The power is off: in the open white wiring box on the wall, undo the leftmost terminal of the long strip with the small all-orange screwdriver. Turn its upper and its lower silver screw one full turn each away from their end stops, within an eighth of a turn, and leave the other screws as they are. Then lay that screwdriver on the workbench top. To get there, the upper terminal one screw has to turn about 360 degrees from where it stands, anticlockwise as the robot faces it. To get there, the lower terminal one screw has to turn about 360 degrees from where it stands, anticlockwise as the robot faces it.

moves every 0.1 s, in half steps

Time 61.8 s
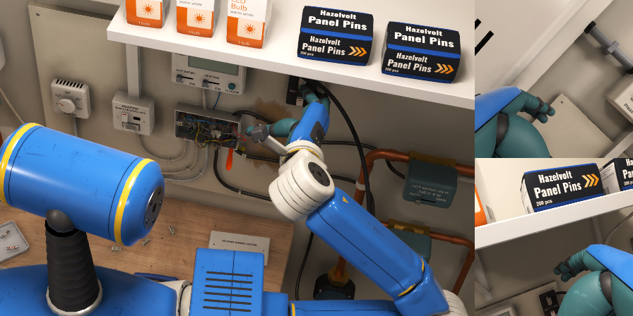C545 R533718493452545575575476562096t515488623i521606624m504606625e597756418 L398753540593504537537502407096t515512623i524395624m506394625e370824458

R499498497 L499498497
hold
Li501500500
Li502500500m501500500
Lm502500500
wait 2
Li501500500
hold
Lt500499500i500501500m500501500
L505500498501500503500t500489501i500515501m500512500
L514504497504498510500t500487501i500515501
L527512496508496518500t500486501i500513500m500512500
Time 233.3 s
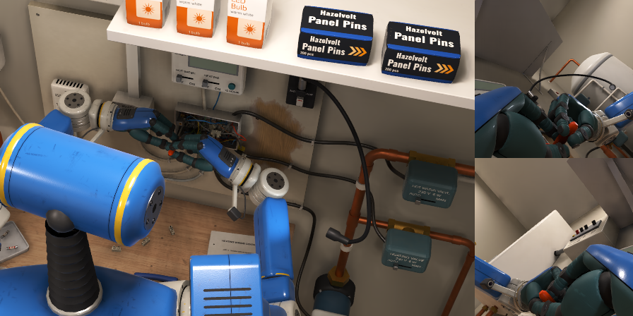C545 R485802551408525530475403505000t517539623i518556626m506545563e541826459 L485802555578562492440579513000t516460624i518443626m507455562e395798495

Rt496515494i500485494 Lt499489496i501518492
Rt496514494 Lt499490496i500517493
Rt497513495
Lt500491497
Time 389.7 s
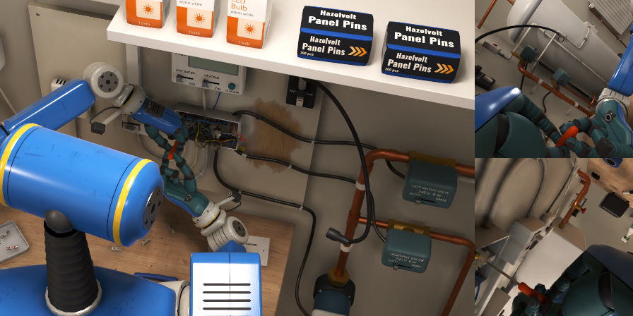C545 R485806550482405524405523520000t514538624i516557626m506545562e524835450 L485804554524596513404521520000t516462623i516444624m506456571e392777503

Lt504469484m500500497
Lm500500497
Lm500500497
hold
Lm500500497
Rt507533483
Lm500500497
hold
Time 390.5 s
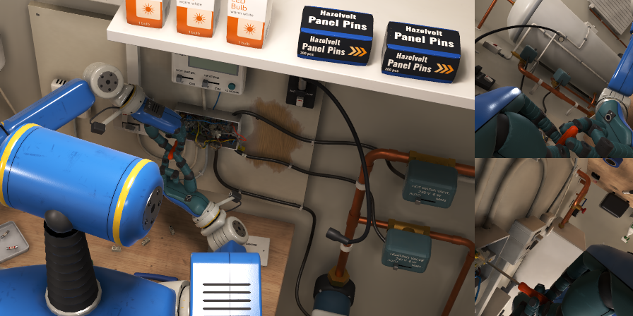C545 R485806550482405524405523520000t515538624i516557626m506545562e524835450 L485803554524596513404521520000t516462623i516443624m506456564e392777503

hold
R503500508 L503498503m500499499
R503500508498500499500e511494511 L503498508501500498500
R506498511496500488500e527494507 L502498512499500487500
R508500512494500476500e542494502 L501500513495500474500
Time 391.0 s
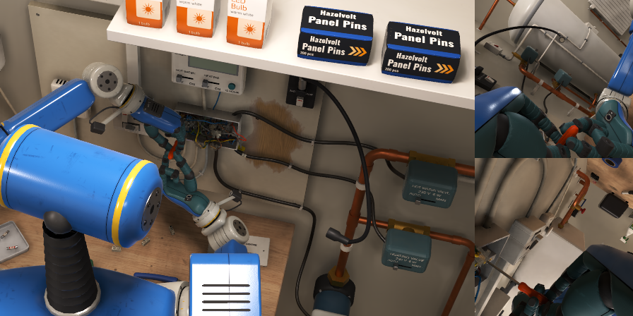C545 R485806550480405525405525520000t515538624i516557626m506545562e526834450 L485803555526596512405523521000t516462623i516444624m506455563e392778502

R511502511493502469500e551492497 L499502513492500467500
R509502510491502468500 L499502513492498467500
R509502510490502466500 L499504513493498465500
R509502510492500467500 L499502513495498465500
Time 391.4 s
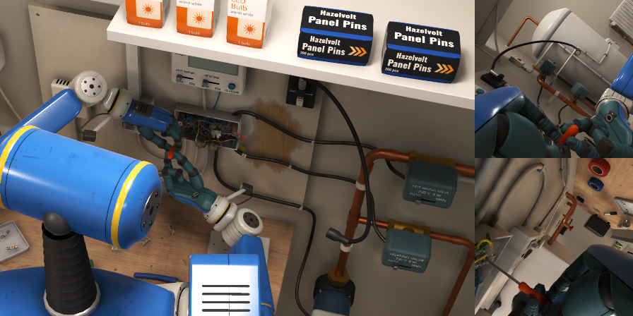C545 R485805550461413529413545518000t515538624i516557626m506545562e537833448 L484803555546588507412544519000t517462623i517444624m506455563e390787499

R509502510492500467500 L499502513493500465500
R508500512491502468500 L499502513494498467500
R508502512494502478500 L502502512496498477500
R506504511 L502500512498498488500
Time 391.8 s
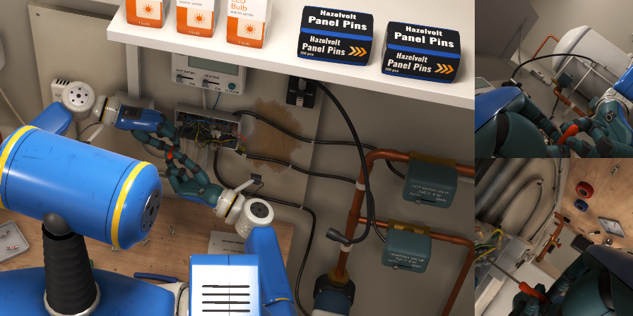C545 R485805550445423532423562516000t515539624i516557626m506545562e547829448 L484803555563578504423561516000t516462623i517443624m506455563e391795495

hold
Lt503471485i506531483
hold
hold
R506504513496502490500 L506498513498498488500
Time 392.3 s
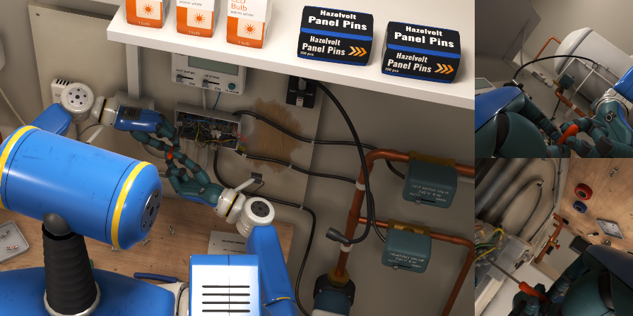C545 R485805550444423532423562516000t515539624i516558626m506545562e547829448 L484804555564577504423562516000t516462623i517443625m506455563e391796495

R506504513494502483500 L504500512496498479500
R506504513495502485500 L504500512497498480500e507516494
L506500513e504504500
hold
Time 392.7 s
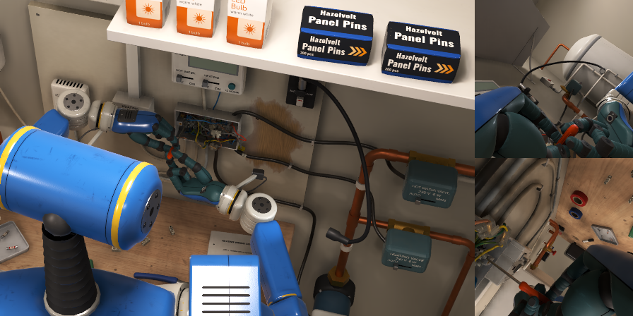C545 R485805550439428533428568515000t515539624i516558626m506545562e551827449 L484803555571571503430569515000t516462623i517443625m506455563e391799494

hold
hold
R506506513497502492500 L506500513496500488500
R506504513496502488500 L505500515495500481500
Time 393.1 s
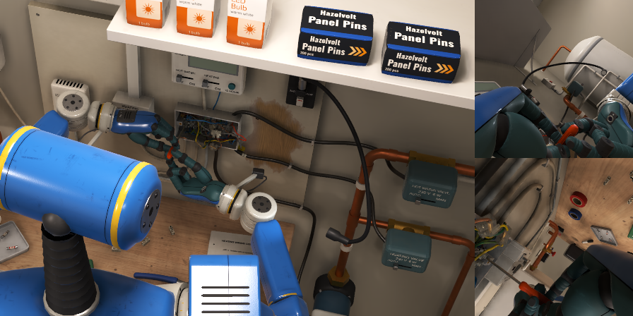C545 R485805550437430534430570515000t515539624i516558626m506545562e551826449 L484804555573568502432572515000t516462623i517443625m506455563e392799493

R506504513496502488500 L505500515496498483500
R506506513 L506498513
hold
hold
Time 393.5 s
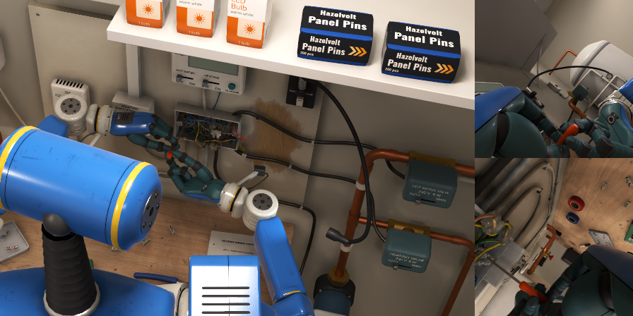C545 R485805550435432534432572514000t515539624i516558626m506545562e554825449 L484804555576565501436575514000t516462623i516443625m506455563e393801492

R506506513497502492500 L506500513498498488500t502471486i506531482
R507506514496502488500 L506500513496498479500
hold
L507498514
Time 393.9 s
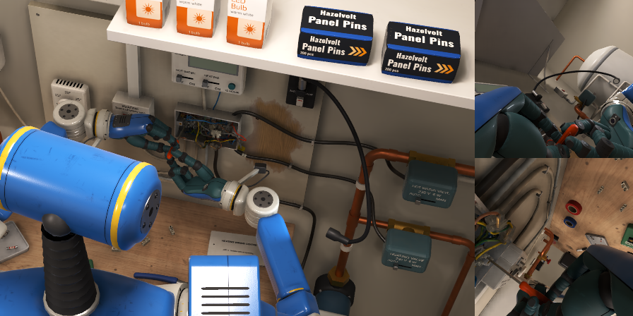C545 R485805550432435535436575514000t515539624i516558626m506545562e556823450 L484804555581559500442580512000t516462623i517443625m506455563e394804491

L507496514500500496500
hold
hold
R506506513496502490500 L507498514499498493500
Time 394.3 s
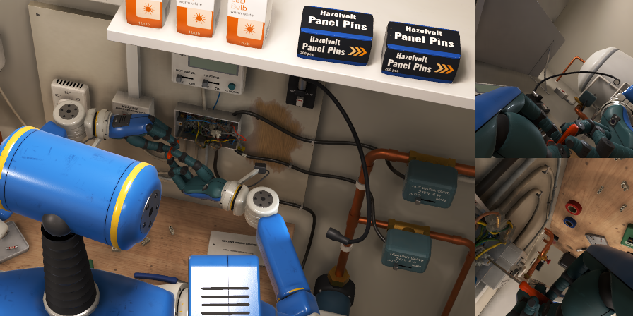C545 R485805550432436535436575514000t515539624i516558626m506545562e556823450 L484804555582558500443581513000t516462623i517443625m506455563e395804491

R506504513496502483500 L507498514498498488500
R507504514495502485500 L507498514498498488500
hold
hold
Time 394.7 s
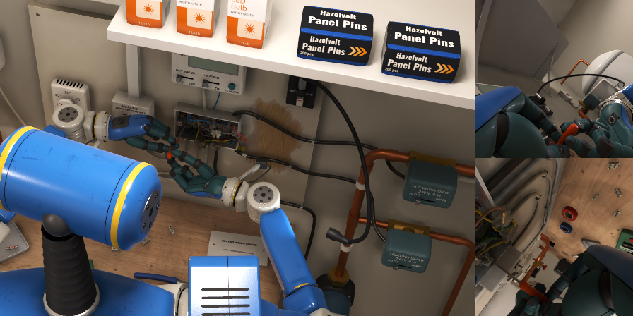C545 R485805550428441536441580513000t515539624i516558626m506545562e560820451 L484804555584554500446584512000t516462623i517443625m506455563e396805490

hold
R506508513497500490500 L506498513497498490500
R507506514496500483500 L506500513496498483500
R508504512494502478500 L506500513496498479500i506532481
R508504512494502478500t508532483 L506498513496498479500
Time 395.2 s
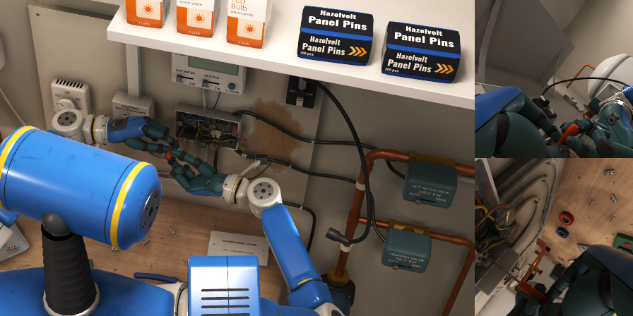C545 R485805550424446536446584511000t515539624i516558626m506545562e563817452 L483804555587549499451587510000t516462623i517443625m506455563e398807489

L506498513498498484500
hold
hold
L506496513499500497500
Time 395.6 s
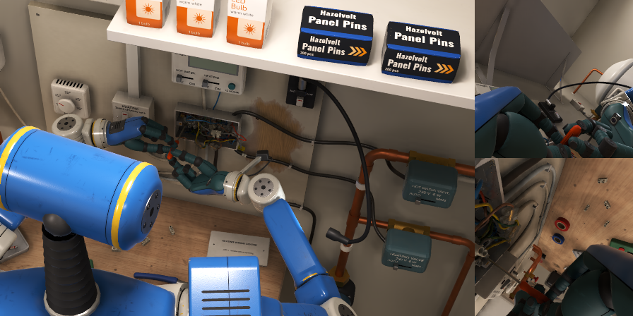C545 R486805550420453537453588510000t515540623i516557626m506545562e566814453 L483803556591542499458590509000t518463623i517446623m506455563e399808488

Rt508530485i508466481 Lt500474488i505525486
Rt507526488i506472486m500500501 Lt499478491i504520490
Rt507522491i505477489 Lt498482494i503516493m500500501
R500500511t506517493i503482492m500500502 L512502507t497488496i502512495m500500502
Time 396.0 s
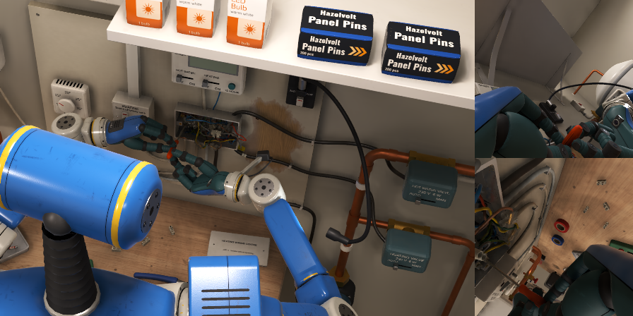C545 R486806550420453537453588510000t515538624i516555625m506545563e566814453 L483803556591542499458591509000t518464624i519446624m506455563e399808488

R500500506t506513496i502487495 L511502504t496492498i500507498
R499500504t505508498i501492497m500499502 L511502500t496497499i498502499m500501502
Rt504506498i501495498m500499502 Li499501499m500501503
R497498503t504506498m500499502 L510504502
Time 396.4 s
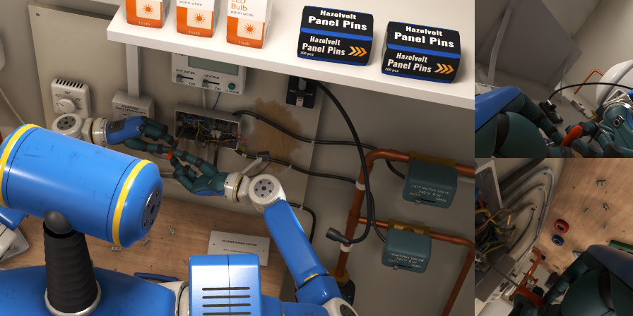C545 R486806550420453538453588510000t515537624i516556625m507544565e566814452 L483803556591542498459591509000t517465624i516444624m506456566e399809488

hold
R495496502 L508504501
R494496504 L508504501t498495498i501504499m500499498
Rm500500499 Lt498495499i501503500
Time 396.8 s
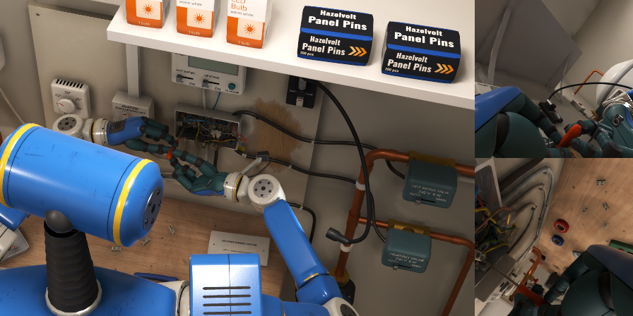C545 R486806550420453538453588510000t515537624i516556625m507544566e567814452 L483804556591541499459591509001t516465624i516444624m506456566e399809488

L508504501
Lt498495499i500502500m500500499
R497494503t503506499
R497494503t503505499 Lt500495499
